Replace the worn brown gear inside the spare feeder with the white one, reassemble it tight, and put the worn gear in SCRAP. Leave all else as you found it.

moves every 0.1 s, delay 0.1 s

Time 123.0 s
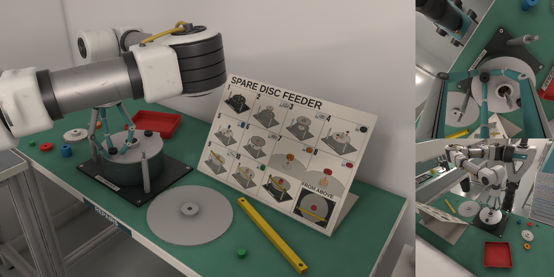C532 R435635453500600500561500579032t500478700i519511699m480511699e492549387

R498499500500573500500
R499498500500572500500
R498498499500572500500e500493497
R499499499500572500500
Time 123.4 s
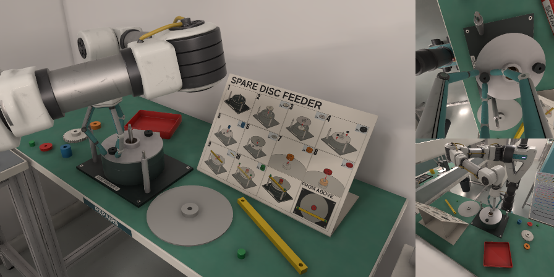C532 R435635453500600500598500518032t500478700i519511699m481511700e492547387

R499499500500573500500
R499500500500573500500
R499499500500573500500e498494500
R498499500499573500500
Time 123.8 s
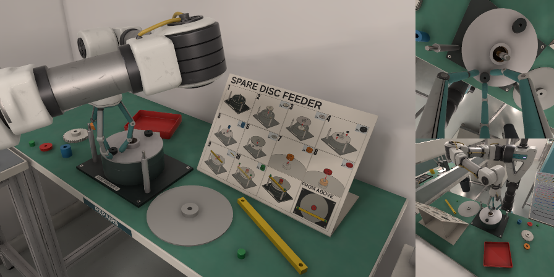C532 R435635453500600501572501431032t500478700i519511699m481511700e491545386

R498499500500572500500
R498499500500572500500
R499499500500572499500e499492499
R499498499499573500500
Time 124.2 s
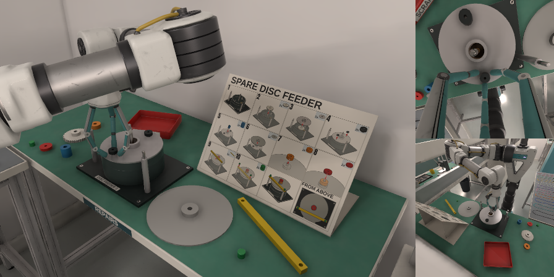C532 R435635453500600501497500400032t500478700i519511699m481511700e491543387

R498499500499573500500
R498499500500573500500
R499499500500573499500e499493499
R499499500500573499500
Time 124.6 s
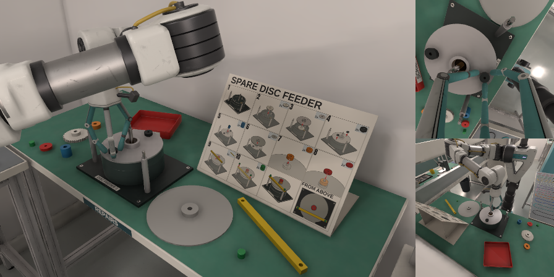C532 R435635453500600500431500428032t500478700i519511699m481511700e490541387

R499499500500573500500
R498499500500570500500t500504500i498499501m503498500e499492498
R498499500500560500500t500506500i497498501m504497500
R498499500500546500500t500506500i496498500m504497500
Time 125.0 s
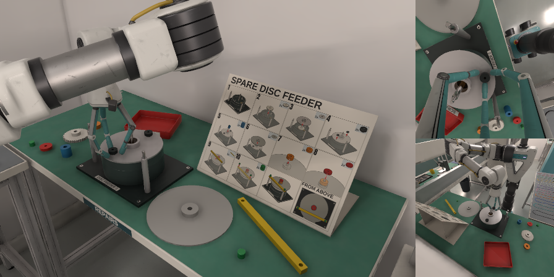C532 R435635453500600500401500513031t500479700i519511699m481511700e490538388

R498499500500528500500t500504500i495497500m504498500
Rt500505498i494497498m506497498
Rt500511496i487493495m512493495
Rt500516494i481490492m518489492
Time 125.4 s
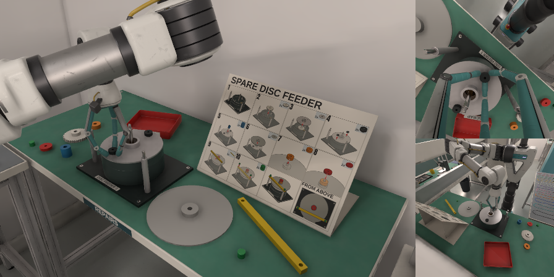C532 R435635453500600500414500552022t500483700i516508700m485509700e489536388

hold
Rt500514495i482492493m517489493
R498498500500485500500
R498498500500463500500
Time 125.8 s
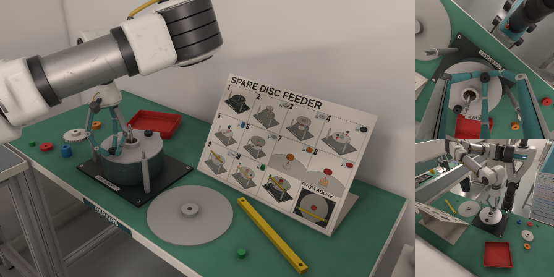C532 R435635453500600500414500552019t500484699i514507699m486508699e489537388

R498498500500443500500e502506498
R498498500500433500500
R498498500500429500500
R498498500500428500500
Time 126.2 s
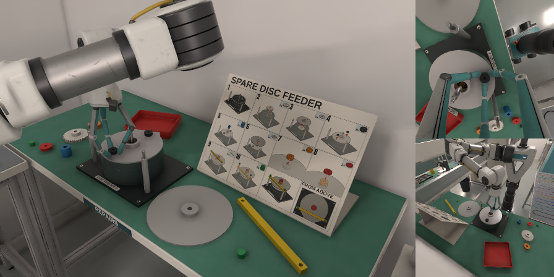C532 R435635453500600500400500492019t500484699i514508699m486508699e489538388

R498498500500427500500e503508497
R498498500500427500500
R498498500500427500500
R498498500501427500500e502505496
